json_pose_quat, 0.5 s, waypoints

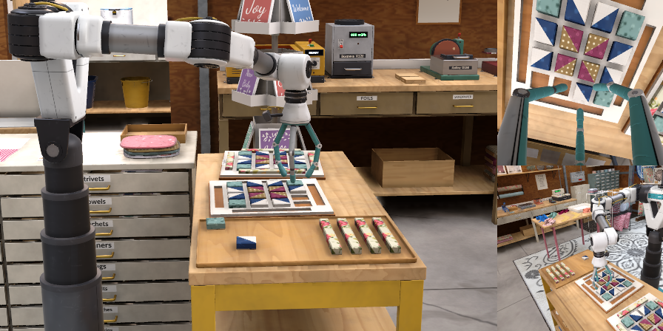R 600 141 64, 0 0 -100, 11 99 0, 60, tips 0 -36 199, 31 18 199, -32 18 199. Base. Camera 659 -1818 605, -9 96 -25, 100 9 -1
{"arm": {"position": [0.600, 0.141, 0.064], "rotation": [0.001, 0.058, 0.998, -0.002], "gripper": 0.060, "thumb": [0.000, -0.036, 0.199], "index": [0.031, 0.018, 0.199], "middle": [-0.032, 0.018, 0.199]}, "base": [0.000, 0.000, 0.000]}

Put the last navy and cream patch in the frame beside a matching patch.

{"arm": {"position": [0.552, -0.042, 0.073], "rotation": [-0.001, 0.066, 0.998, 0.000], "gripper": 0.062, "thumb": [0.000, -0.037, 0.199], "index": [0.032, 0.019, 0.199], "middle": [-0.032, 0.019, 0.199]}}
